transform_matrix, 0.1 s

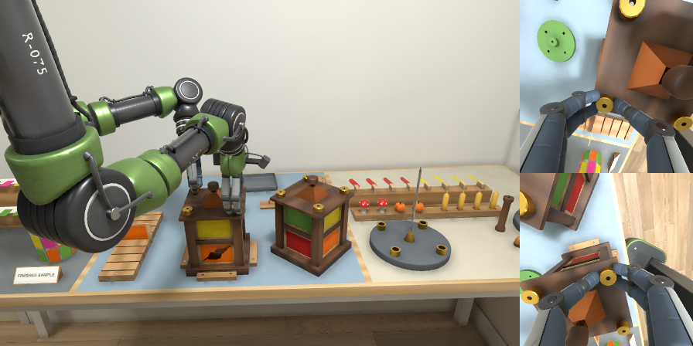R 498 -94 193, -5 -3 -100, -86 -51 5, 19, tips 0 -18 146, 12 18 147, -12 18 147. L 508 66 192, 3 4 -100, -66 -75 -5, 19, tips 0 19 146, 12 -18 147, -12 -18 147. Base. Camera -35 -636 624, 69 59 -42, 64 -77 -4
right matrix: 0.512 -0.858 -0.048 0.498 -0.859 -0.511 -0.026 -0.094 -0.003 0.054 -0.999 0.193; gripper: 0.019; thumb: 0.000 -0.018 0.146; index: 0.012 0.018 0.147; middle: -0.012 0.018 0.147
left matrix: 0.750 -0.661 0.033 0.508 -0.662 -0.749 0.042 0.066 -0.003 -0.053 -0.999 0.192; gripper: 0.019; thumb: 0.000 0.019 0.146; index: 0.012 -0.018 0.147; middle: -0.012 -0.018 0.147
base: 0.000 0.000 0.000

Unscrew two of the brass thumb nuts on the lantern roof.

right matrix: 0.692 -0.721 -0.042 0.498 -0.722 -0.691 -0.036 -0.094 -0.003 0.055 -0.998 0.193; gripper: 0.003; thumb: 0.000 -0.010 0.143; index: 0.012 0.013 0.145; middle: -0.012 0.013 0.145
left matrix: 0.879 -0.476 0.023 0.508 -0.476 -0.878 0.039 0.066 0.001 -0.046 -0.999 0.192; gripper: 0.003; thumb: 0.000 0.016 0.144; index: 0.012 -0.015 0.146; middle: -0.012 -0.014 0.145
